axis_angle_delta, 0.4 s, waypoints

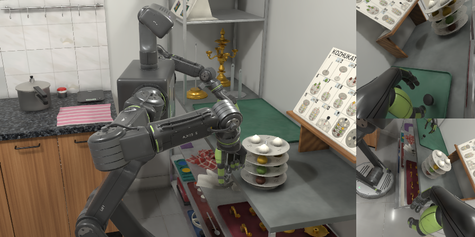R 277 -378 224, -7 -22 -97, 26 94 -23, 18, tips 15 31 124, 23 63 126, 6 63 125, -10 40 66, -21 39 60. L 316 369 108, 3 -2 -100, -90 44 -3, 46, tips 15 -16 124, 24 -78 126, 7 -77 125, -10 -40 66, -22 -39 60. Base. Camera 238 -1361 800, -8 92 -37, 100 8 -1

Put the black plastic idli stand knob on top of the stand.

right position: 0.0 0.0 0.0; gripper: 1.7; thumb: 0.0 0.1 0.0; middle: 0.0 0.0 0.0; ring: 0.0 0.0 0.0; little: 0.0 0.0 0.0
left position: -0.2 0.6 -0.4; rotation: 0.44 0.63 0.64 0.4; gripper: 4.6; thumb: 0.0 0.0 0.0; index: 0.0 0.0 0.0; middle: 0.0 0.0 0.0; ring: 0.0 0.0 0.0; little: 0.0 0.0 0.0
base: 0.0 0.0 0.0
